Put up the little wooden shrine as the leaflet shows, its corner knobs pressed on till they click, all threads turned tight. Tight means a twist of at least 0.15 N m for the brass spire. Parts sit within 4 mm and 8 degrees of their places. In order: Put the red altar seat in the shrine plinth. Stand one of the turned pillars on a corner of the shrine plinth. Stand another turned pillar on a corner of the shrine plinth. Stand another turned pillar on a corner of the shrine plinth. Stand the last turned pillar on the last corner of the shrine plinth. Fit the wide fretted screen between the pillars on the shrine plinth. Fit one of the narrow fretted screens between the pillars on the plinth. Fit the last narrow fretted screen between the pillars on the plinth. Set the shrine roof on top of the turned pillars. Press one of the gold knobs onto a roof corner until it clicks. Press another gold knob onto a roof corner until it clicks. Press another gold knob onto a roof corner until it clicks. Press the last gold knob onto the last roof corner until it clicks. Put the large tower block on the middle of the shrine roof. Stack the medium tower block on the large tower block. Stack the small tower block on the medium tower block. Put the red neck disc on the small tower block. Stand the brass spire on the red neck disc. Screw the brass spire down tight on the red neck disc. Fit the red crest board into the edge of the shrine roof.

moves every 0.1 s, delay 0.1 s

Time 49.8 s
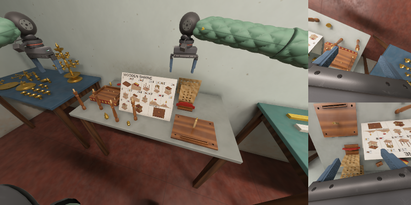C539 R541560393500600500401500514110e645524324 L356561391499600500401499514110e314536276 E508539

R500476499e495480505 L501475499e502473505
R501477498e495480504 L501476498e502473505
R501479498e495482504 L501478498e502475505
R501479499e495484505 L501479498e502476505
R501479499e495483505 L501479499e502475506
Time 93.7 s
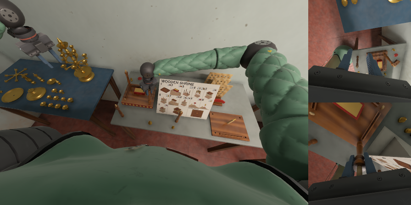C559 R493656362500600500581500559025e614570348 L371593363500600500552500585040e308557254 E509559

R501504499
R501504498
R501504498
R500505499
R500505499
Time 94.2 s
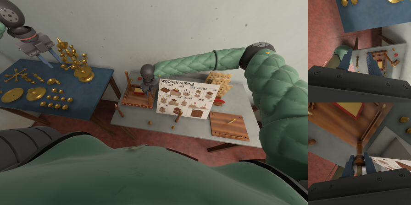C559 R493660362500600500581500559025e614571347 L371593363500600500552500585040e308557254 E509559

R501503499
hold
hold
R501499498501500500516
hold
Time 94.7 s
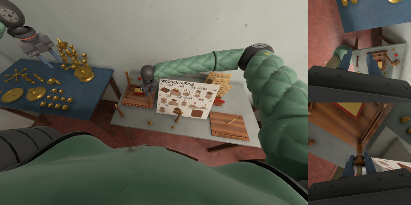C559 R493660362500600500581500559025e614572347 L371593363500600500552500585040e308557254 E509559

hold
hold
hold
hold
hold
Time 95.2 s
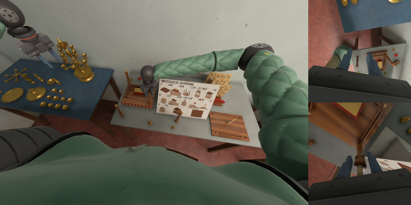C559 R493661362500600501581500559041e614572347 L371593363500600500552500585040e308557254 E509559

hold
hold
hold
hold
hold
hold
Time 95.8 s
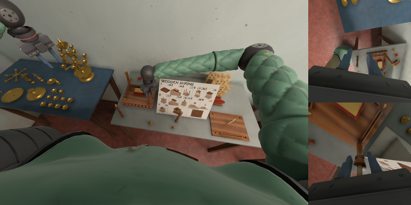C559 R493661362500600501581500559041e614572347 L371593363500600500552500585040e308557254 E509559

R501491499
R501481499
R501466499e497480504
R500455499500501500500
R497451498500503500500
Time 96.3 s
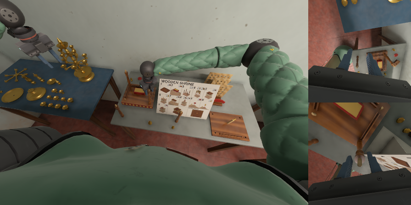C559 R493651362500600501581500559041e615568348 L371593363500600500552500585040e308557254 E509559

R492455494500505500500
R478465488500509500500
R463473483500514500503
R453484478499518500500e452501516
R449493477499519500507e448505515
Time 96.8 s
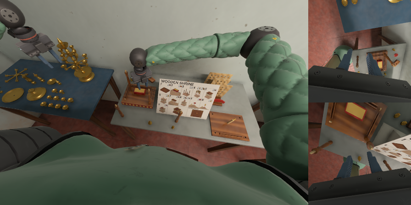C559 R478632356500600500591500541044e603558353 L371593364500600500552500585040e308557254 E509559

R449499476500519500500
R449503475500519500500
R450507476500519500500
R450512476500519500500
R452518476501518500500
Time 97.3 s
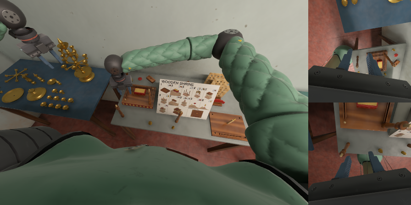C559 R454635345501600500599499511048e581563357 L371594363500600500552500585040e309557254 E509559

R457523479501517500503
R467529484500514501500
R479530489500511501500
R490525494
R498517497
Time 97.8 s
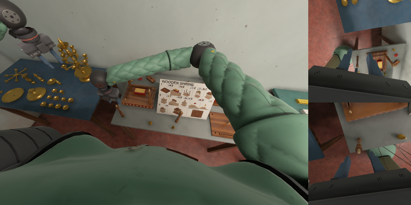C559 R436649337501600500599499485051e561575357 L372594363500600500552500585040e310556255 E509559

R501507499
R501501499
hold
hold
R501504499500501500500
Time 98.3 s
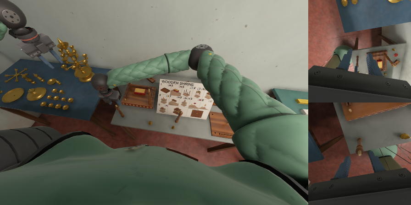C559 R436653337500600500599500485051e559578356 L371594363500600500552500585040e309556255 E509559

R501512499
R501523499e494511498
R501532498e492517496
R501534498e494520495
R501530498
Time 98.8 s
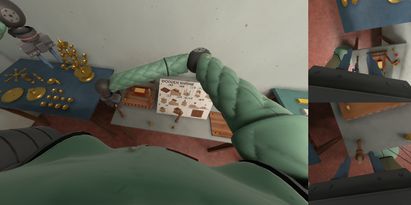C559 R436663337501600500599499484051e558582355 L372593363500600500552500585040e309556255 E509559

R500521499
R501513499
hold
R501500499
hold
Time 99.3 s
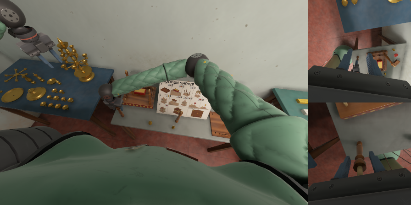C559 R436672337501600500599499484051e557587354 L372593363500600500552500585040e309556255 E509559

R501499499500500501460
R501499499500500500460
R501499499500500500460
R500498499500500500462
hold
hold
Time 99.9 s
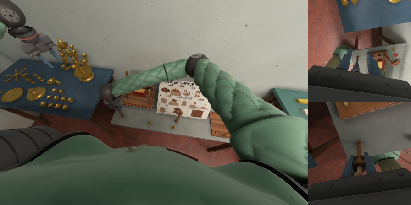C559 R436672337500600500599500484025e558588354 L372593363500600500552500585040e309556255 E509559

hold
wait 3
R501492498
R501485500501498500500
R502474508501492500500
R503467517500485500500
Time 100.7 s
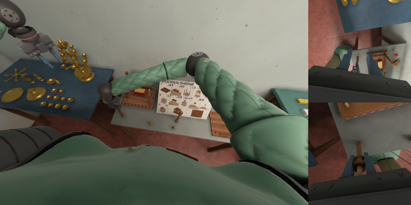C559 R436668337500600500599500486025e558586354 L372593363500600500552500585040e309556255 E509559

R504464528499478500500
R504467537500474500500
R505471543500472500500
R505476545500472500500
R505483542500474500500
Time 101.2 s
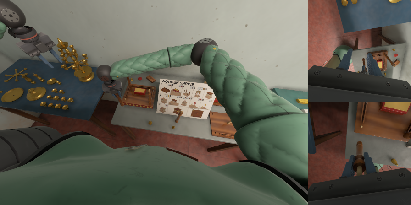C559 R438651358500600500594500534025e562570358 L372593363500600500552500585040e309556255 E509559

R505490538501476500500
R504502527501482500500
R503511515501489500500
R502514506500494500500
R501511501
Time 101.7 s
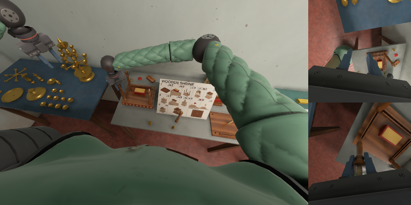C559 R439653371501600500581499559025e562569358 L371593363500600500552500585040e309556254 E509559

hold
R501501498
hold
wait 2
R500499498
R500500498
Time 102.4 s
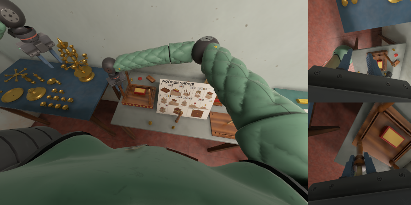C559 R439655371501600500581500559025e562570358 L372593363500600500552500585040e309556254 E509559

R501501498
R501503499
R501503499
R501503499
R501503499
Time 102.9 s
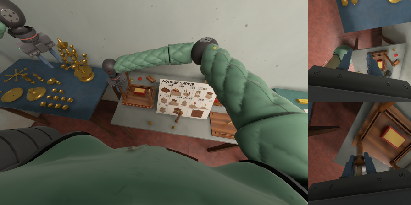C559 R439657370501600500581500559025e561571357 L372593363500600500552500585040e309556254 E509559

R501503498
R501503498
R501503499
R501504499
R501503499
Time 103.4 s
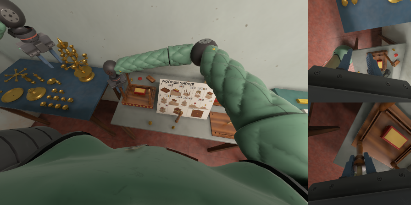C559 R439660370501600500581500559025e561572357 L372593363500600500552500585040e309556254 E509559

hold
R501499499
hold
hold
R501498499500500500516
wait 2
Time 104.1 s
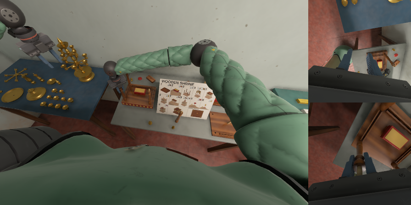C559 R439661370501600500581500559034e561573357 L372593363500600500552500585040e309556254 E509559

hold
hold
hold
hold
hold
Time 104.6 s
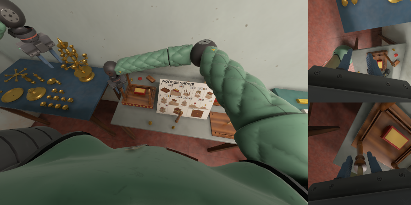C559 R439661370501600500581500559041e561573357 L372593363500600500552500585040e309556254 E509559

hold
hold
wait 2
R501491499
R501482499
R501467499
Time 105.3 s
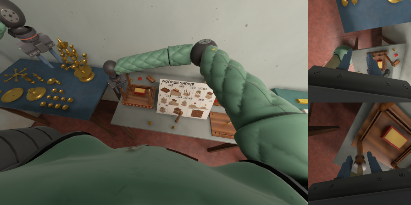C559 R439657371501600500581499559041e561571357 L372593363500600500552500585040e309556254 E509559

R501457498
R503453497500499501500
R507457496500497500500
R521464490500493500500
R535470485500489500500
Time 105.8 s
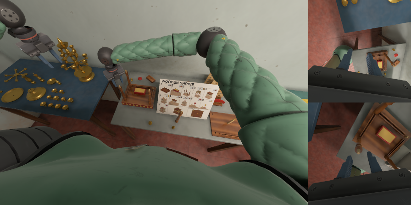C559 R441638370500600500579500561041e565562359 L372593363500600500552500585040e309556254 E509559

R547478480500486500500
R550485478500485500500e543489496
R553490477500485500500e545490494 Le500499504
R553492477499484500503
R553497476499484499500
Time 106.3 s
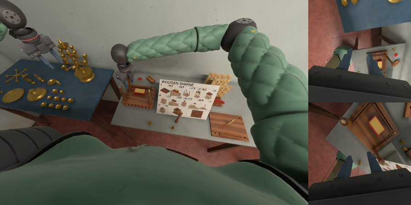C559 R465630360500600501561499579041e587553357 L371594363500600500552500585040e309556254 E509559

R552496477500485500505
R554500477500485500500
R554500477499484500500
R553501477499484499500e546497482
R552503477500485499504e543495481
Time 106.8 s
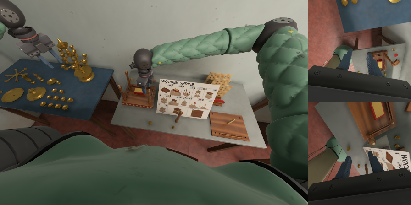C559 R495629347499600500533500594046e619550347 L371593363500600500552500585040e308557254 E509559

R552505477500485500500e545497477 Le500497505
R551506478499485500500
R552507478499485500500
R551510477500485500500
R551511478500485500500e543500467
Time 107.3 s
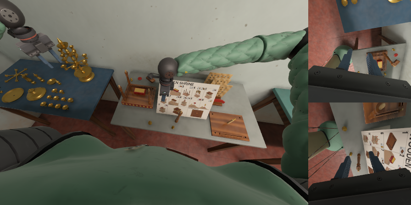C559 R519632337499600500509500600050e639549336 L371593364500600500552500585040e308556254 E509559

R550513478500485499500e542499466
R549518479500485499500e540504464
R545523480500486500500e535509464
R536527484500489500500e527511471
R524528489500491500500
